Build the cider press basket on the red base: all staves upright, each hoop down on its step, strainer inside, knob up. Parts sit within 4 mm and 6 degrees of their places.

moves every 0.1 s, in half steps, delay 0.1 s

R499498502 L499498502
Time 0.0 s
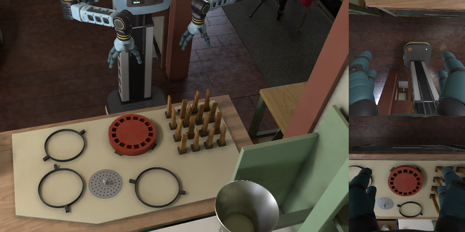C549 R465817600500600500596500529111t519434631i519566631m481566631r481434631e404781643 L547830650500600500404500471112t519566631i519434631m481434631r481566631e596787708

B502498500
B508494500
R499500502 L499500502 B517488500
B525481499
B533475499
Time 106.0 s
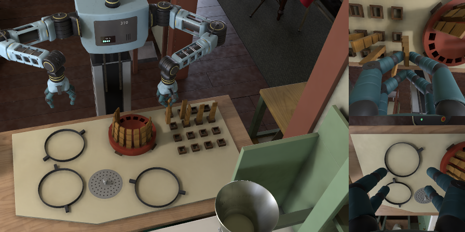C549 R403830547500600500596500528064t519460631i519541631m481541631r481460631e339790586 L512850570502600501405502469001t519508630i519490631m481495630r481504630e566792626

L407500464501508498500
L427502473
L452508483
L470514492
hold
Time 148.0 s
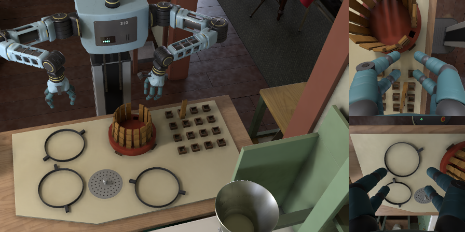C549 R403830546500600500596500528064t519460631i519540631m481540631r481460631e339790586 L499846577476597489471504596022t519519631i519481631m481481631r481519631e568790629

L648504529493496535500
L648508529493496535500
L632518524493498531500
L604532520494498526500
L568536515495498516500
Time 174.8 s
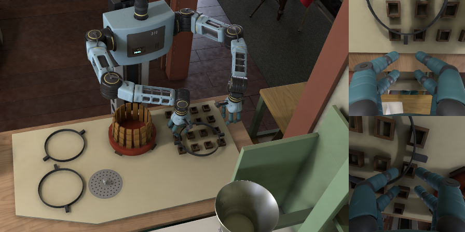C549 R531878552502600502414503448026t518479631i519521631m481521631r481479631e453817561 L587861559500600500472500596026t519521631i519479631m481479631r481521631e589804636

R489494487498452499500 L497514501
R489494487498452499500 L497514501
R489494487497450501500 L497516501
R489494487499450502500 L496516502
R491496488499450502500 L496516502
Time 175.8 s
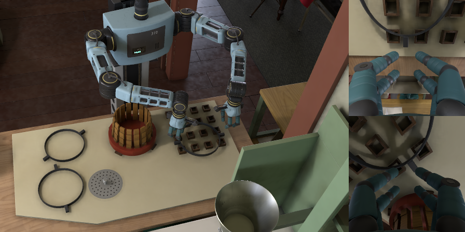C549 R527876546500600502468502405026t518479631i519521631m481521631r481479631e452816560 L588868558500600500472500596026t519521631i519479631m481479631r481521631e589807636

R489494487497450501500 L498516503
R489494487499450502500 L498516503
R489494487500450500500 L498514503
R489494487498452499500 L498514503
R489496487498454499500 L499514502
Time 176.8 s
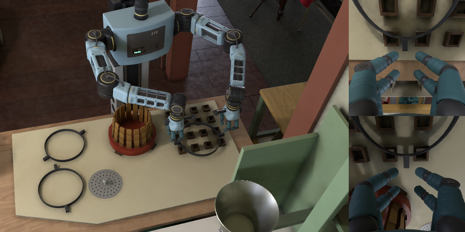C549 R524874540500600500527500404026t518479631i519521631m481521631r481479631e450815559 L587874558499600501472499596026t519521631i519479631m481479631r481521631e589810635

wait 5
R498498503
hold
hold
R496498502
hold
hold
hold
R496516502 L498514499
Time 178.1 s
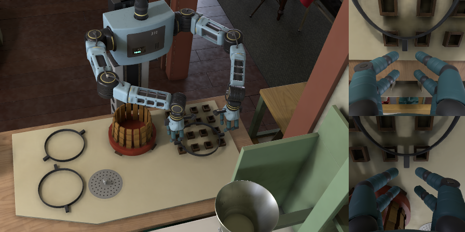C549 R524874540500600500527500404026t518479631i519521631m481521631r481479631e450815559 L587874559499600501472499596026t519521631i519479631m481479631r481521631e589810635

R496532502500502500500 L499532497498502499500
R495548504 L498546496498504499500
R495552504500504500500t500505500i500495500m500496500r500504500 L498550496t500495500i500505500m500504500r500495500
R496550502498502499500 L497550498
R496546502i500495500m500496500r500504500 L498546499t500495500i500505500m500504500r500495500
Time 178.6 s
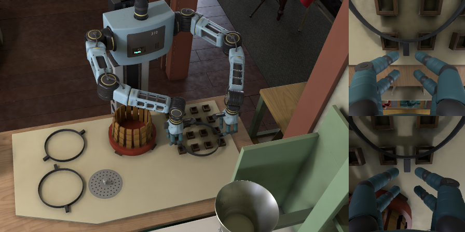C549 R524882541500600500526501403022t518481631i519520631m481520631r481480631e450818560 L588882558500600500474500597022t519519631i519481631m481480631r481519631e589813634

R496536502t500505500i500494500m500496500r500504500 L497536501t500495500i500505500m500504500r500495500
R498524503t500505500i500495500m500496500r500504500 L497524501t500495500i500505500m500504500r500495500
Ri500495500m500496500r500504500 Lt500495500i500505500m500504500r500495500
Rt500505500i500494500m500496500r500504500 Lt500495500i500505500m500504500r500495500
Rt500499500i500499499m500496500r500504500 Lt499500500i500501500m500504500r500495500
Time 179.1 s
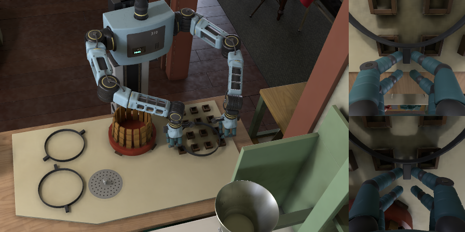C549 R524888541500600500526500403010t518487631i519514632m481514631r481486631e450821560 L587888557500600500474500597010t519513631i519486631m481486631r481512631e588816633

Ri500500499m500496500r500504500 L498502503i500500499m500504500r500495500
Rm500496500r500504500 Lt500501499m500504500r500495500
R498500499m500496500r500504500 Lm500504500r500496500
Rm500496500r500504500 Lm500504500r500497500
Rm500498500r500499500 Li500499500m500502500
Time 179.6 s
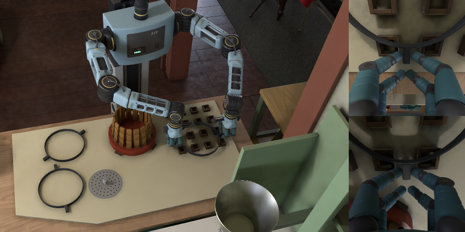C549 R524888541500600500526500403012t518486631i519514631m481509631r481491631e450821560 L587888557500600500474500597012t519514631i519486631m481491631r481506631e588816633

Rt500512495i500483492m500485492r500515492 Lt500488495i500516493m500516492r500483491
R499496502t500523488i500467480m500470479r500530479 L499498502t500478488i500532481m500531479r500468477
R498482503t500530481i500458468m500462467r500539467 L499482502t500471482i500541469m500540466r500460464
R496462502t500528482i500460469m500464469 L496462502
R492434502t500527483 L491432504m500538467
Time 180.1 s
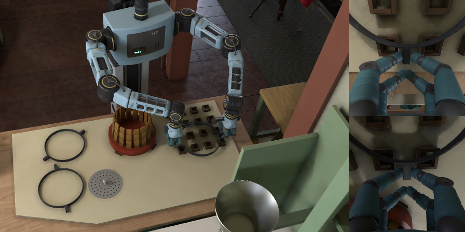C549 R524887541500600500526500403006t518489629i519511630m481504629r481495629e450821560 L588887557500600500474500597006t519510629i519488630m481494630r481503630e588816633

R485410503 L484408504i500540469
R473390503 L472388504t500474484e498446499
R461378503 L460378504
R448374502 L449374505
R438376503 L437376505
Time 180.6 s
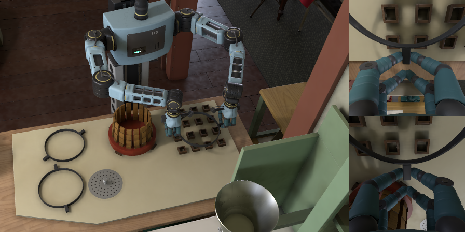C549 R520867541500600499526499403006t518489629i519511630m481504629r481495629e445813558 L583867558500600499474501597006t519510629i519488630m481494630r481503630e589807635

R424388504 L423388505
R408406506502498501500 L406406505
R388438506 L388438506
R373468506503498499500e381490504 L373468506501498503500
R362490505504500493500 L365492509499498509500
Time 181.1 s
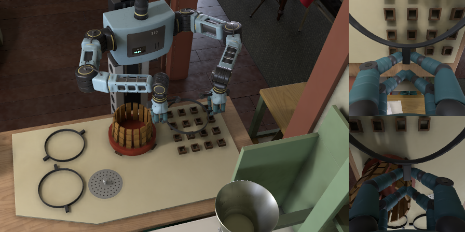C549 R503848542501600499527499404006t518489629i519511630m481504629r481495629e430804557 L566848559500600500474500597006t519510629i519488630m481494630r481503630e586798633

R360502506507500483500 L362502509496498519500
R359508507509500473500 L364508510493500528500
R358510509511500465500t500526484i500459468 L366510511489500538500e498518492
R358512509512498460500 L367512512488500544500
R360512508513498459500 L368510511487498546500
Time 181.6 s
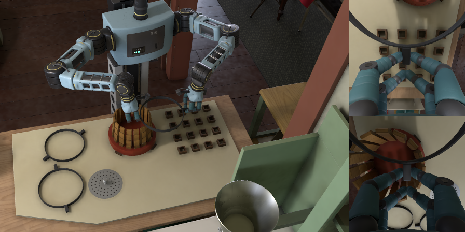C549 R474848542517598504527500404006t518489629i519511630m481504629r481495629e398808564 L538849560485599496473500596006t519510629i519488630m481494630r481503630e583798630

R366510507512498463500 L373510511490498541500
R376510506511500469500 L381508509491500534500
R395510505508500479500 L400510508492500525500
R417514507504500486500 L422512507
R446520505 L449520507497500510500
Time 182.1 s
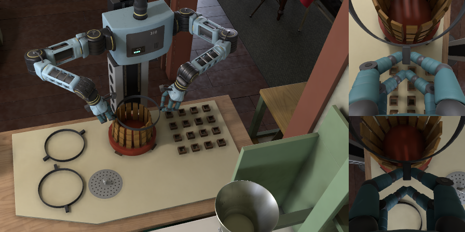C549 R449851543539592511527500404006t518489629i519511630m481504629r481495629e372812586 L512851561462592489472500596006t519510629i519488630m481494630r481503630e582804627

R470524503 L474524505
R489520503 L491520504
R496510502
hold
hold
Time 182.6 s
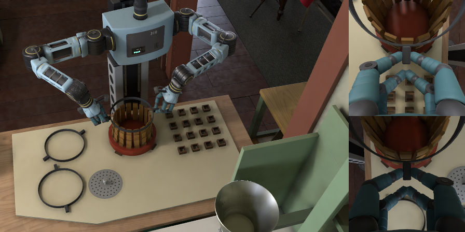C549 R444855543540591511527500404006t518489629i519511630m481504629r481495629e369813592 L507855562459591489472500596006t519510629i519488630m481494630r481503630e580806626

hold
R501514505 L504514505
R503532506 L506532506
R503548506 L506548506
R502554504 L504556505e501520498
R501556503 L502556504t500474485i500540468
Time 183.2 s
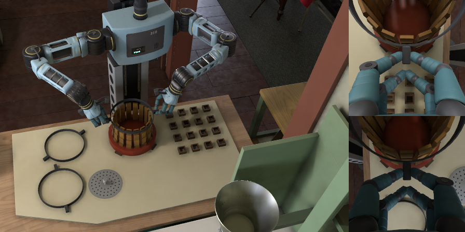C549 R444859544540591511527500404006t518489629i519511630m481504629r481495629e368813593 L507859562460591489472500596006t519510629i519488630m481494630r481503630e581808626

R501554503 L502556504
R500548504 L502548504
R500536504 L502536504
R500522504 L502522504
Rt501526485i499459467
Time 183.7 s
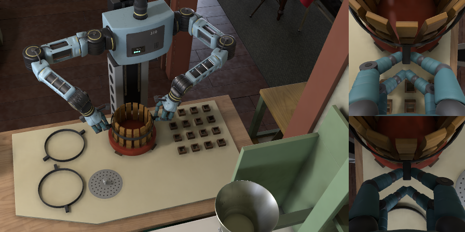C549 R445870544540591511527500404006t518489629i519511630m481504629r481495629e368813592 L508870562459591489473500596006t519510629i519488630m481494630r481503630e581812626

hold
L501498503
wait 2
R500500500 L501500503
R500504500 L501504503
R501508503 L501508503
R501510503 L502510504
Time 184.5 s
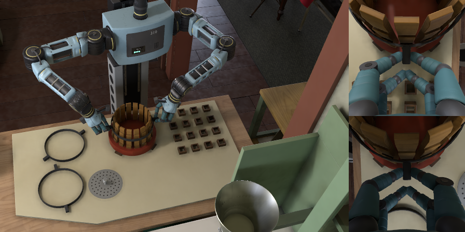C549 R444871544540591511527500404006t519489629i519511630m481504629r481495629e369813592 L508871562460591489472500596006t519510629i519488630m481494630r481503630e580813625

R501512503 L502512504
R501512503 L502512504
R500512504 L502512504
R500510504 L502512504
R501510503 L502512504
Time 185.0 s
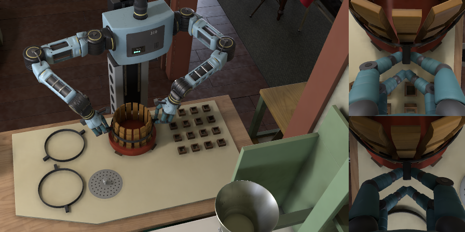C549 R444874544540591511527500404006t519489629i519511630m481504629r481495629e369813592 L508874562459591489472500596006t519510629i519488630m481494630r481503630e580814625

R501510503 L501512503
R499512502 L501512503t500475485i500541467
R499512502 L501512503
R501512503 L502512504
R501510503 L502512504
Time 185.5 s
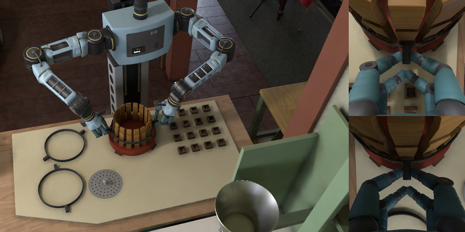C549 R444877544540591511527500404006t519489629i519511630m481504629r481495629e369814592 L508877562460591489472500596006t519511629i519488630m481494630r481503630e580815625

R501510503 L502510504
R499510502 L502510504
R499512502 L501512503
R499512502 L501512503
L502510504
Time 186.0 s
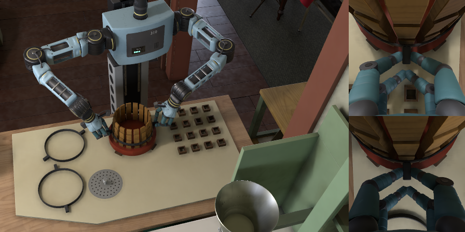C549 R445880544540591511527500404006t519489629i519511630m481504629r481495629e369814591 L508880562459591489472500596006t519511629i519488630m481494630r481503630e580817625

R501504503
hold
hold
hold
Rt500514494i500476486m500479487r500521487 L502498501498500499500t500486494i500524487m500522487r500478486
Rt500501500i500501500m500501500r500501500 Lt500499500i500499500m500501500r500501500
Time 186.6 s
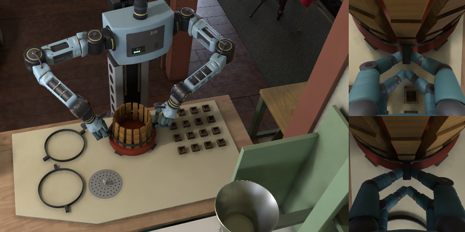C549 R445881544540591511527500404006t519489629i519511630m481504629r481495629e369814591 L508881562460591489472500596006t519511629i519488630m481494630r481503630e580817625

Rt500498500i500502500m500502500r500498500 Lt500502500i500498500m500498500r500502500
Rt500496500i500503500m500503500r500496500 Lt500504500i500496500m500496500r500504500
Lt500509500i500492500m500489500r500513500
Lt500511500i500490500m500489500r500514500
Rt500502500i500501500m500501500 Lt500505501i500495501m500490501
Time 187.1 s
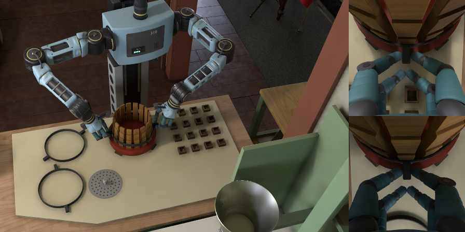C549 R444881544541591511527500404013t519485630i519515630m481508629r481491630e369814591 L508881562460591488472501596016t519515630i519484630m481489630r481508631e580817625

Rt500501500m500506501r500495501 Li500499501r500507500
R501488503t500499500m500507501r500494501 L501488503t500499501
R501468503t500498501i500501501m500507501r500494501 L502466504i500501500
R496454500499510502500t500498501r500496501 L508448507501500498500
R488452493498524503500m500503501r500497501 L519444511502500497500
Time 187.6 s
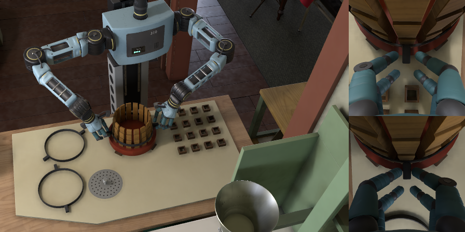C549 R444879544541591511527500404015t519485630i519516630m481514630r481486630e369814591 L508879562460591488472500596026t519521631i519479631m481480631r481521631e580817625

R477464484499538506500i500501500 L531454514501500494500
R470480476500544507500e489500519 L544466516502500492500
R464492470499548509500e493504517 L550474518502500492500e523476520
R463498469499548509500 L554478518503500490500
R461500468499548509500 L555480521502500492500
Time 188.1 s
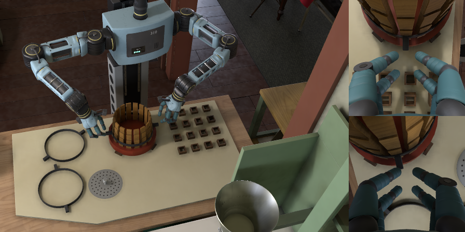C549 R440873540538592502504500400017t518483631i519517631m481517631r481483631e367813595 L514871564464592489472501596026t519521631i519479631m481480631r481521631e584812628

R460502469499548509500 L557482522503500490500
R461502468501548510500 L555482521502500492500
R461502468502550508500 L555480521503500490500
R461502468502550508500 L555480521502500492500
R461502468502548508500 L555480521503500490500
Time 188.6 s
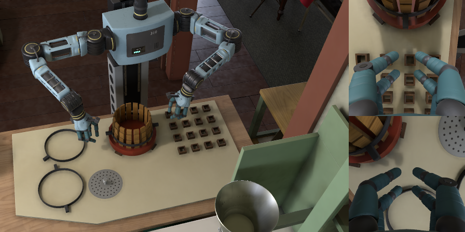C549 R431874533531595490470500405017t518483631i519517631m481517631r481483631e366813597 L526867568469595490472501596026t519521631i519479631m481480631r481521631e589808634

R461502468502548508500 L555480521502500492500
R461502468505548508500 L555482521503500490500
R461502468505548508500 L555482521
R462502466505548508500 L556482519502500492500
R462500466505548508500 L555480521503500490500
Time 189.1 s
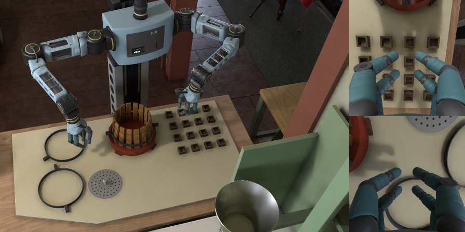C549 R423875525522596484439501421017t518483631i519517631m481517631r481483631e367813596 L537863572475596492472501596026t519521631i519479631m481480631r481521631e593806640

R462500466505550508500 L555480521503500490500
R461502468506550506500 L555482521503500490500
R461502468506550506500 L555482521502500492500e511486525
R461502468507548504500 L555482521502500492500
R462502466507548504500 L555480521503500490500
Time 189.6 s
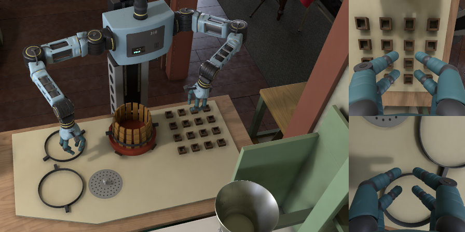C549 R414875518511598483415501447017t518483631i519517631m481517631r481483631e368813593 L548859575481598494472501596026t519521631i519479631m481480631r481521631e596804646

R462502466507548504500 L555482521503500490500
R462502466507548504500 L556480519503500490500
R462500466507548504500 L555482521502500492500
R462500466508548502500 L557480522502500492500
R459502467508548502500 L555482521502500492500
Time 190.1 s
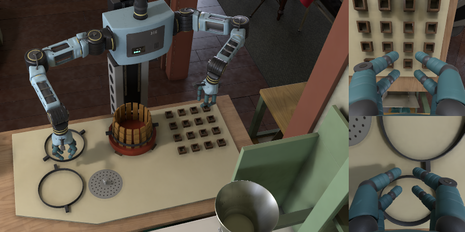C549 R406876510504599486402501479017t518483631i519517631m481517631r481483631e372814587 L560856579487599496472500596026t519521631i519479631m481480631r481521631e598802652

R459502467508548502500 L555482521503500490500
R459502467509548501500 L555482521503500490500
R460502465507550500500 L555482521503500490500
R462502466507550500500 L555480521502500492500
R462502466507548500500e535502460 L555480521502500492500
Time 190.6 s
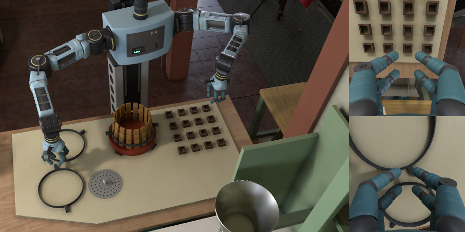C549 R398877503500600493401501513017t518483631i519517631m481517631r481483631e376816581 L571852583492600497472500596026t519521631i519479631m481480631r481521631e600801657

R461502468507548500500e538500462 L555482521502500492500
R460500465505548499500 L555482521503500490500
R463500469505544499500 L552484519
R470500476504536498500 L542486515502500492500
R480500483503526499500 L530490513
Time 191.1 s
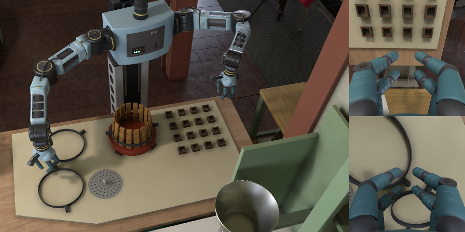C549 R389878495500600499411500546017t518483631i519517631m481517631r481483631e384817573 L582848586498600499472500596026t519521631i519479631m481480631r481521631e601801661

L516494509
R496498500500506500500
L502498504
hold
R501498503
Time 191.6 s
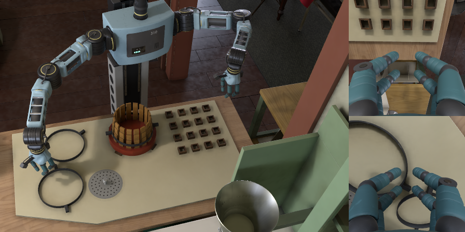C549 R387878493500600500417500556017t518483631i519517631m481517631r481483631e388817570 L586847587500600500472500596026t519521631i519479631m481480631r481521631e601801663

hold
hold
hold
R502498504 L501500503
L502500504
R502496504
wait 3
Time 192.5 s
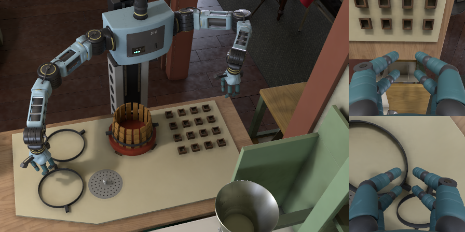C549 R387878493500600500417500556017t518483631i519517631m481517631r481483631e388817570 L587847587500600500472500596026t519521631i519479631m481480631r481521631e601801663

hold
R502516504500504500500
R504534505500508500500
R504548505500512500500
R504552505500512500500t500505500i500495500m500495500r500505500
R502550504
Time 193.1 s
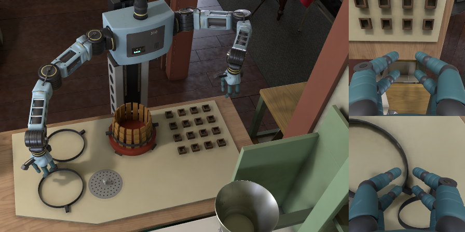C549 R387883493500600500420500560017t518484631i519517631m481517631r481483631e388818570 L587847587500600500472500596026t519521631i519479631m481480631r481521631e601801663

R502548504t500505500i500495500m500495500r500506500
R501536503t500505500i500495500m500495500r500506500
R501524503t500505500i500495500m500495500r500506500
Rt500505500i500495500m500495500r500506500
Rt500505500i500495500m500495500r500505500
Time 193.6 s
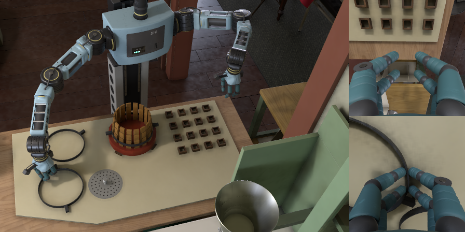C549 R387892493500600500421500562001t518492631i519510631m481509631r481492631e390822569 L587847587500600500472500596026t519521631i519479631m481480631r481521631e601801663

Rt500505498i500492497m500492496r500508496
Rt500516491i500475486m500474485r500525485
Rt500525482i500462470m500462469r500538469
Rt500527480i500459465m500459464r500540464
Rm500460465
Ri500461466r500539465
Rr500539466
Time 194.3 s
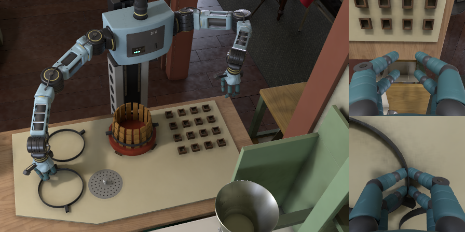C549 R387892493500600501421500562000t518495630i519507630m481507631r481495630e390822569 L587847587500600500472500596026t519521631i519479631m481480631r481521631e601801663

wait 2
R500482504495500497500
R500468504492502493500
R499448506486502485500
R499436506483500478500
R496424507478500471500
R497416505475498467500
